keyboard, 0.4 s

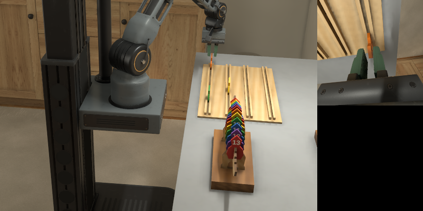R 246 805 2069, 0 100 0, -99 0 12, 15. Base. Camera 888, 1 46 89, 100 -2 0

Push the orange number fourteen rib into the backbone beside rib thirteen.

> f8
